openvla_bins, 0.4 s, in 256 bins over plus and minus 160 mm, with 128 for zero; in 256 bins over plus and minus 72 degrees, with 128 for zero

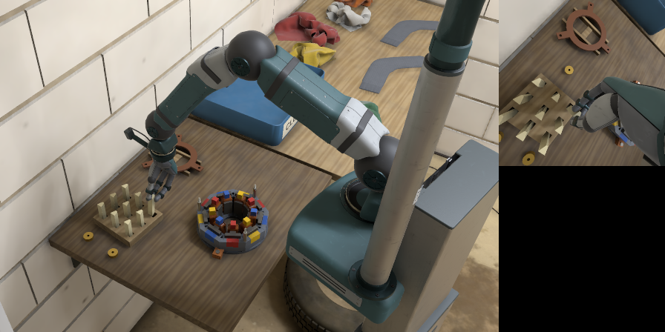R -259 79 1530, -40 90 18, 45 2 89, 8, tips 15 31 125, 25 54 126, 6 55 126. Base. Camera 1214, 5 -73 -68

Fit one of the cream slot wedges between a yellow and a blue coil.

193 112 87 127 141 140 0 128 128 128 128 128 128 128 128 128 128 128 128
